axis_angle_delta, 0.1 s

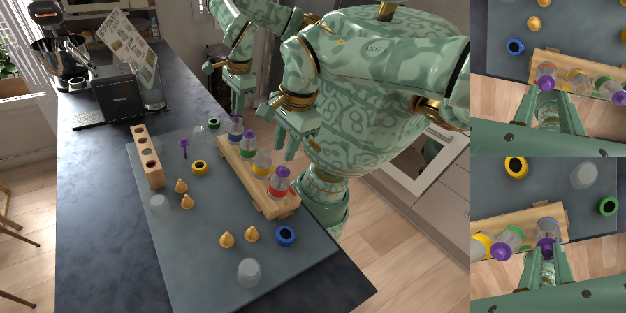R 393 -126 173, 0 0 -100, 0 -100 0, 16. L 405 121 215, 0 0 -100, 0 -100 0, 30. Base. Camera 696 418 572, -35 -63 -69, -89 46 3

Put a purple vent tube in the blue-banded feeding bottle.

right position: 0.0 -0.1 -0.2; rotation: -0.02 1.00 0.01 0.5; gripper: 0.7
left position: 0.0 0.0 0.0
base: 0.0 0.0 0.0
